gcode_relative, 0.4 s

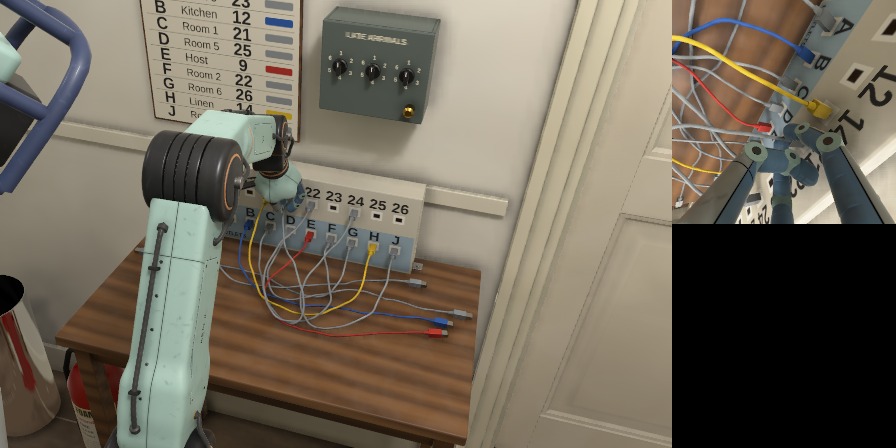R 603 39 144, 45 -1 -89, 89 -1 45, 14, tips 0 26 107, 9 3 147, -11 2 146. Base. Camera -409 -289 843, 80 17 -57, 24 -97 6

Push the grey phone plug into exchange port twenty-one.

G91 G1 X1.5 Y-1.8 Z-2.5 A-0.3 B0.0 C-0.1 S22.6
M100 (thumb) 0.0 0.1 0.9
M100 (index) 2.2 -1.2 -1.0
M100 (middle) 0.6 -2.6 -0.3
